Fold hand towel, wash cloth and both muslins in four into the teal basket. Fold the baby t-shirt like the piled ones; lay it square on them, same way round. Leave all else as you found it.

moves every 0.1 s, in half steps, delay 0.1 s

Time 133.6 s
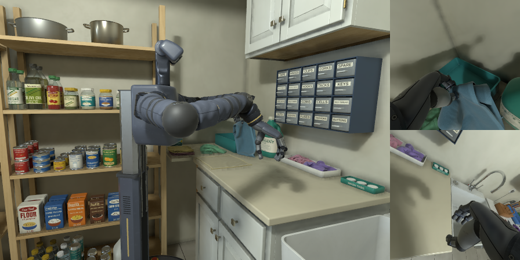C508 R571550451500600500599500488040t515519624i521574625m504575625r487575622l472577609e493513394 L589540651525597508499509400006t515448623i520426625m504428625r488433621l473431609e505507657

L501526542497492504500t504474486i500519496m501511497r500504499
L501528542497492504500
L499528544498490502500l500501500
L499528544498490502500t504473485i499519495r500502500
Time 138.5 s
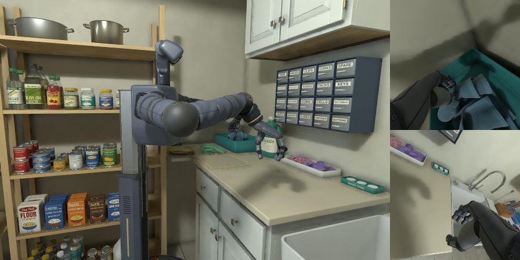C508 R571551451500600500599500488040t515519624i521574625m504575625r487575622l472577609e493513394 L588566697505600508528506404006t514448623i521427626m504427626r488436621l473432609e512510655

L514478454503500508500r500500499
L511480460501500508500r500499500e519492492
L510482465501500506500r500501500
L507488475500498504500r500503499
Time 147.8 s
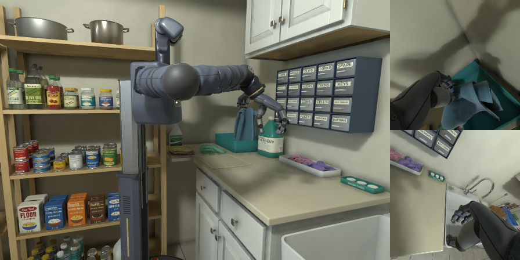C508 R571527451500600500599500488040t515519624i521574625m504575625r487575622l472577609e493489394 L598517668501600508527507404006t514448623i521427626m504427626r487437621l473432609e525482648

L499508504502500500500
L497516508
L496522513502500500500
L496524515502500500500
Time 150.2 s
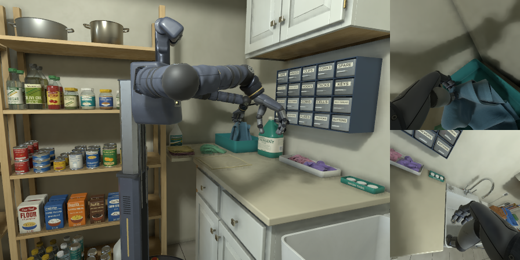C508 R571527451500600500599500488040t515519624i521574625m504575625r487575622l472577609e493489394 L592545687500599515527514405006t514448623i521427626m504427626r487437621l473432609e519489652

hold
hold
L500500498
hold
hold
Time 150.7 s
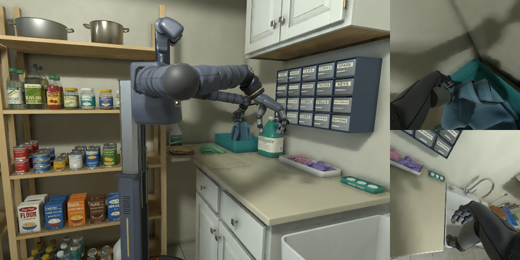C508 R571527451500600500599500488040t515519624i521574625m504575625r487575622l472577609e493489394 L592545687500599515527514405006t514448623i521427626m504427626r487437621l473432609e519489652

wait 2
L499506506e502494500
L496512515
L494516519502498498500
L491520521
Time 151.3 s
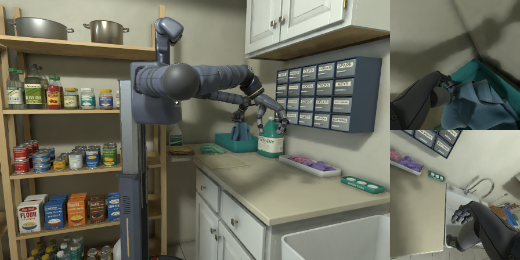C508 R571527451500600500599500488040t515519624i521574625m504575625r487575622l472577609e493489394 L592546688500599515527514405006t514448623i521427626m504427626r487437621l473432609e519488652

L491520521
L491522521
L493522523502500498500
L493524523
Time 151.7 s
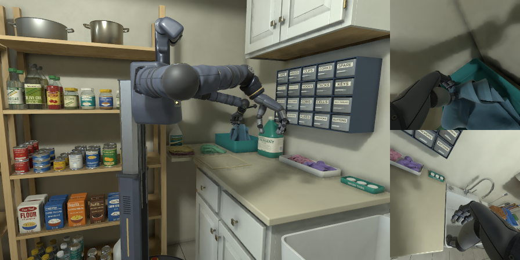C508 R571527451500600500599500488040t515519624i521574625m504575625r487575622l472577609e493489394 L590551693501599515528514405006t514448623i521427626m504427626r487437621l473432609e518489652

L491524525
L491526525500500498500
L491526525501498496500
L489526526
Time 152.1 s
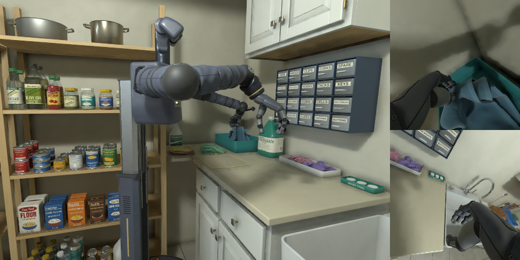C508 R571527451500600500599500488040t515519624i521574625m504575625r487575622l472577609e493489394 L588557698502599515528514405006t514448623i521427626m504427626r487437621l473432609e518490652

L489526526502500498500
L491528525
L491528527500500496500
L491528527497500494500
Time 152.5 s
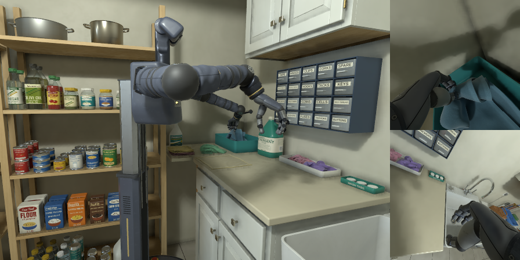C508 R571527451500600500599500488040t515519624i521574625m504575625r487575622l472577609e493489394 L586563704504599516528515405006t514448623i521427626m504427626r487437621l473432609e518492652

L489526528
L491526525498500496500r501502500
L491526523497500494500
L491528523499500494500r500501500
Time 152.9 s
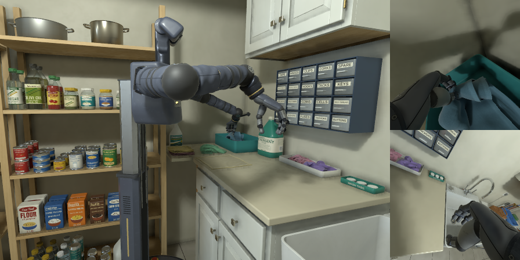C508 R571527451500600500599500488040t515519624i521574625m504575625r487575622l472577609e493489394 L585569710507599514529512405006t514448623i521427626m504427626r487437621l473432609e518495651

L491526523500500496500r500499500
L491526523498500496500
L493524523498500496500
L493524521500500496500r500502500
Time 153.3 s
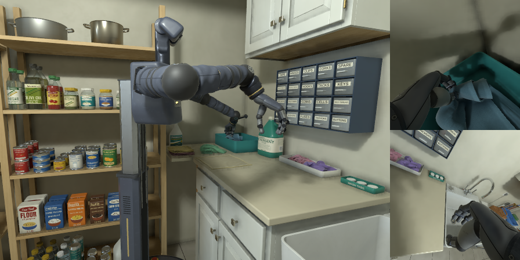C508 R571527451500600500599500488040t515519624i521574625m504575625r487575622l472577609e493489394 L583575715510599513529509405006t514448623i521427626m504427626r488436621l473432609e519498650

L492524519500502496500
L492522519498500496500
L494520517498500496500r500499500
L496518515r500498500
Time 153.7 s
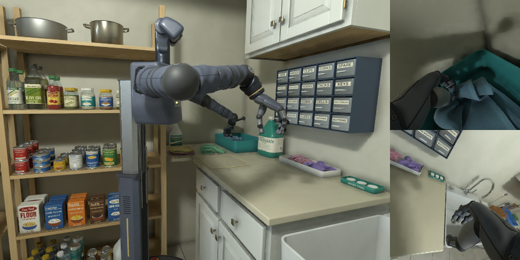C508 R571527451500600500599500488040t515519624i521574625m504575625r487575622l472577609e493489394 L581580719513598511529507404006t514448623i521427626m504427626r488437621l473432609e520502648

L495508511500500498500
L498502502r500502500
Lr500503499
hold
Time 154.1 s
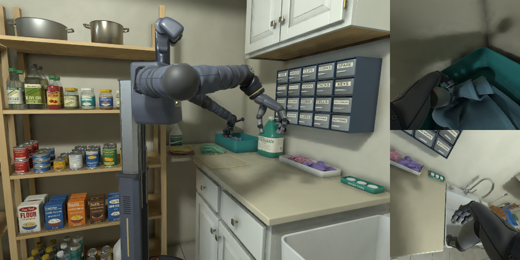C508 R571527451500600500599500488040t515519624i521574625m504575625r487575622l472577609e493489394 L581582721515598510529506404006t514448623i521427626m504427626r488436621l473432609e522504647

Lr500499500
Lr500500501
Lr500501500
hold
L500500500502500502500t504484491i500516496m500510497r500500499l500499500
Lt502506499i500510498m500507498r500497500l500498500
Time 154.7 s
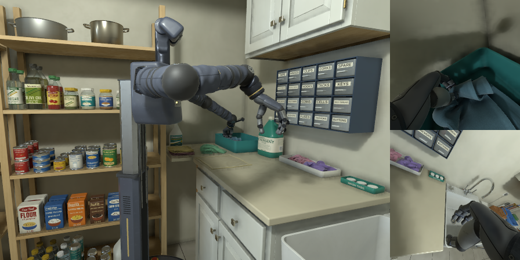C508 R571527451500600500599500488040t515519624i521574625m504575625r487575622l472577609e493489394 L581582721515598510529506404006t514448623i521427626m504427626r487437621l473432609e522504647

L500502502502500502500t501524501i500505499m500504499r500495501l500497500
L499502504504498503500t502521501i499503500r500495501
L500502502504498503500t501522500i499501500m500501500
L500502500504500503500t500512500
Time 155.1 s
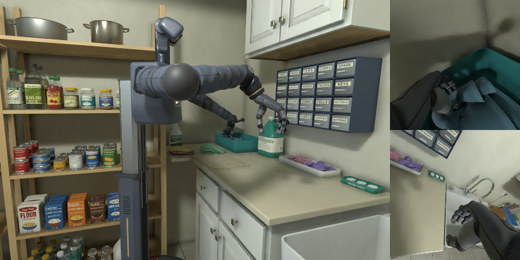C508 R571527451500600500599500488040t515519624i521574625m504575625r487575622l472577609e493489394 L580583722513598513529509405020t515467624i521431625m504431625r487432622l473430609e523505646

L500502502504500503500t499504500
L498502502504500503500i500499500r500502500l500501500
L500502502504500501500t500494500i500501500m500501500r500505500l500505500
L500500502504500501500t501490498i500504499m500502499
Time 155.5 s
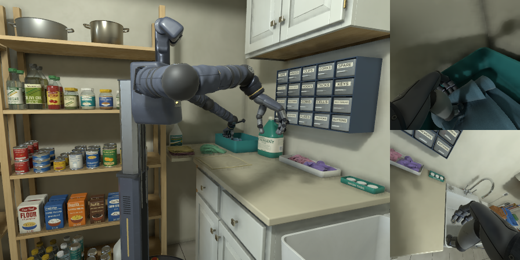C508 R571527451500600500599500488040t515519624i521574625m504575625r487575622l472577609e493489394 L580583722510598516529512405030t515477624i520431625m504432625r487431622l473429609e525507644

L500500500t501488498i500505499m500503499
Lt500493499r500502500l500502500
Lt500499500i500501500m500501500
Lt500502501r500502500l500502500
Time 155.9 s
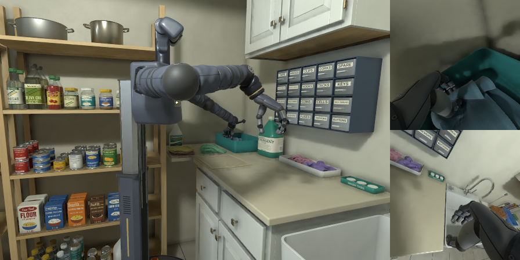C508 R571527451500600500599500488040t515519624i521574625m504575625r487575622l472577609e493489394 L580583723510598518529514405016t516466622i520435624m504434624r487436622l473434609e525507643

Lt500504501i500499501r500502500
L499500504504498503500t500504501m500500501
L497500510509498505500m500501501l500501500
L497500510513498504500r500501500l500501500
L495498511515498504500l500501500
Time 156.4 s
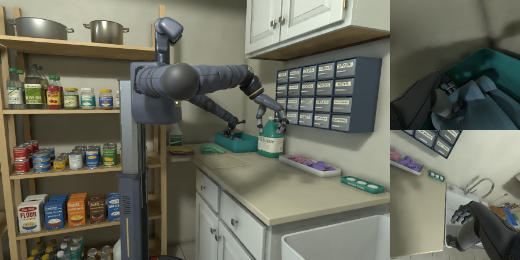C508 R571527451500600500599500488040t515519624i521574625m504575625r487575622l472577609e493489394 L580583724508598521529518406021t516470624i520434625m504434625r487438622l473436609e528509641

L495498509513498504500r500501500l500501500
L495498507511498505500e526530463
L495498505511498505500t500501500
L498500502508500503500
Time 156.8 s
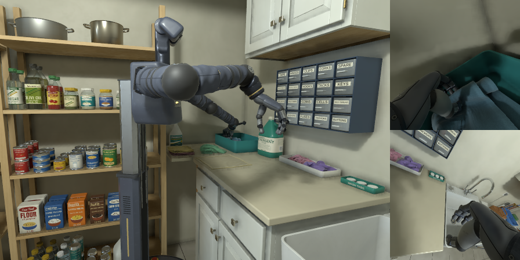C508 R571527451500600500599500488040t515519624i521574625m504575625r487575622l472577609e493489394 L579583726504595530530527408021t516471624i520434625m504435625r487439622l473438609e531514635

hold
hold
hold
hold
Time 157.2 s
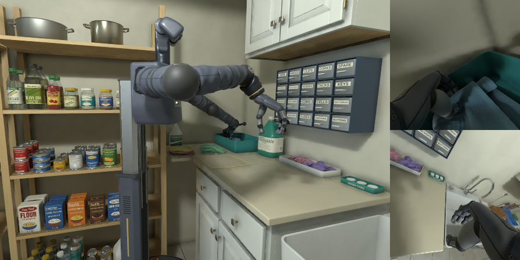C508 R571527451500600500599500488040t515519624i521574625m504575625r487575622l472577609e493489394 L579583727503594533529531410022t515472624i520434625m504435625r487439622l473438609e532515634

hold
hold
L500496500e495492511
L500486500502500502500e475464541
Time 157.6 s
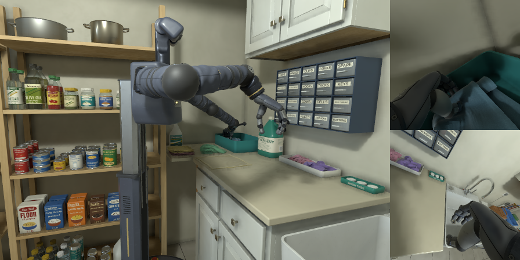C508 R571527451500600500599500488040t515519624i521574625m504575625r487575622l472577609e493489394 L579583727503594533529531410022t515472624i520434625m504435625r487439622l473438609e532515634

L498474498504500501500e463448557
L494466499504502503500
L496460499506504503500t500503501i501497500m500496500r500491500l500492500
L498460496504504503500
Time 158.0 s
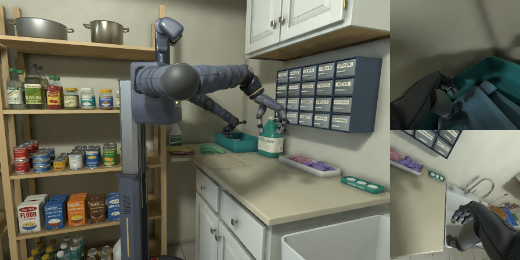C508 R571527451500600500599500488040t515519624i521574625m504575625r487575622l472577609e493489394 L578577727501593536528534410022t515472624i520434625m504435625r487439622l473437609e526507643

L498470496502506504500r500493500l500493500
hold
hold
L503490494496508500500l500499500
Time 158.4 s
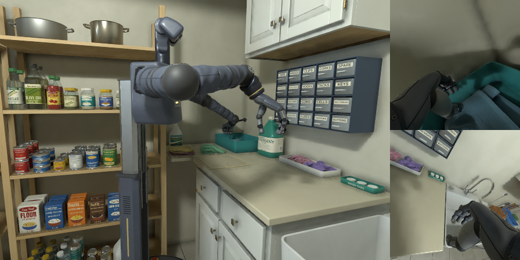C508 R571527451500600500599500488040t515519624i521574625m504575625r487575622l472577609e493489394 L578572726501592538524537410029t515475625i521431625m504431625r487431622l473429609e521501648

L504476483494516501500t500504500i500496500m500496500r500496500l500496500
L503468479492518501500l500496500
L503468477490520501500
L507468477488522501500
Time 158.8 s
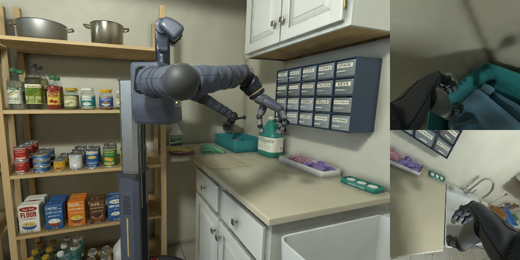C508 R571527451500600500599500488040t515519624i521574625m504575625r487575622l472577609e493489394 L579567723504594534514533407035t515478625i521428625m504428625r487427622l473426609e515495653

L509470477488524501500
L511474474488526503500
L509476473488526503500
L510478470488526501500
